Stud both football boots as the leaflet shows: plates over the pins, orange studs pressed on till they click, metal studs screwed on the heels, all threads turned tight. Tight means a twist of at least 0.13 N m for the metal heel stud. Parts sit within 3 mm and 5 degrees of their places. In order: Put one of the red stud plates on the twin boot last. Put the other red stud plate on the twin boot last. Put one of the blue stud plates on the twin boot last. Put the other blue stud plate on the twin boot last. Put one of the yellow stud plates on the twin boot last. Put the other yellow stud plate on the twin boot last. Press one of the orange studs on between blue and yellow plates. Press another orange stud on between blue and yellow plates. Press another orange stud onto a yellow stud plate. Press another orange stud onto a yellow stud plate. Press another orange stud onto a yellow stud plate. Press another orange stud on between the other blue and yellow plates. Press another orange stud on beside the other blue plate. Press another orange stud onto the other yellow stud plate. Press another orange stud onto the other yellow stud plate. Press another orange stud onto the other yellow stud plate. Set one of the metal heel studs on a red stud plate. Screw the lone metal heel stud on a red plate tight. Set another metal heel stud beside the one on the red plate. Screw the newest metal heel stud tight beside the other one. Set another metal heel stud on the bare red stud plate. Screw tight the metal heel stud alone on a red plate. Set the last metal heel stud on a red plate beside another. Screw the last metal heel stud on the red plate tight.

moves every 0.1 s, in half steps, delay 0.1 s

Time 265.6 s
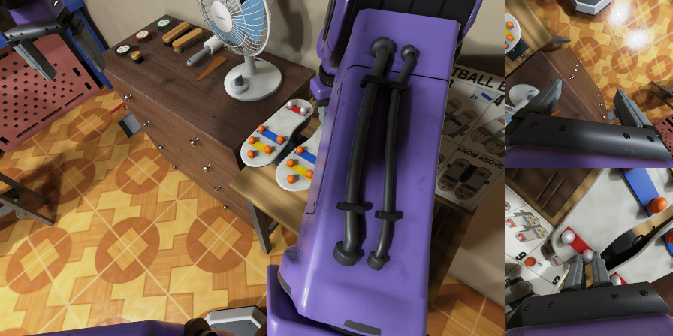C556 R533630372500600500400500491017e522527304 L403568360500600500401500489094e383507279

R510504497500652500500
R508504495500654500500
R509502493500654500500
R507502490500652500500
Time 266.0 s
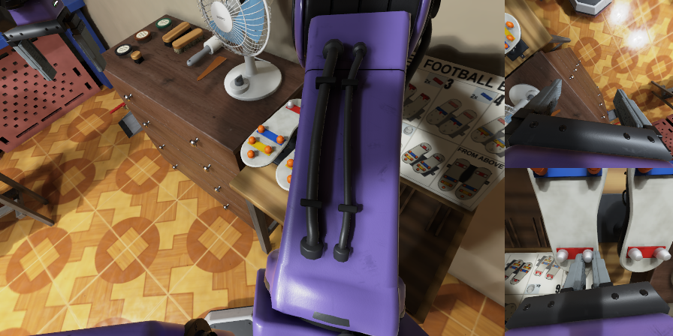C556 R535630371500600500426500567017e515527305 L404568360500600500401500489094e383507279

R505502490500652500500
R503502488500652500500
R501502488500652500500
R499502490500644500500
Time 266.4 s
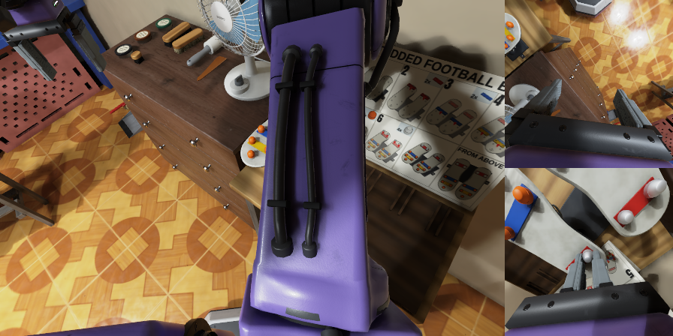C556 R535630370500600500500500600017e509527306 L404568360500600500401500489094e383507279

R499502492500606500500
R498502496500562500500
hold
hold
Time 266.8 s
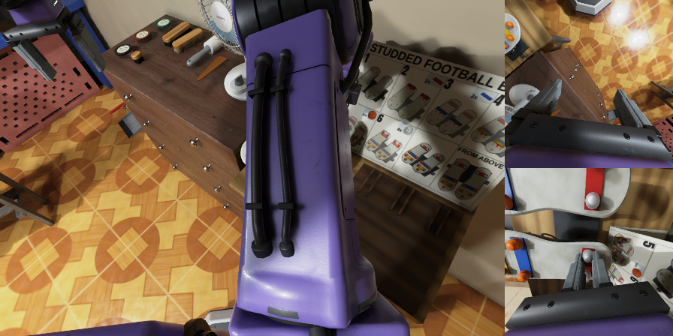C556 R535630369500600500544500590017e506527306 L403568360500600500401500489094e383507279

hold
hold
R500502500500500500511
hold
hold
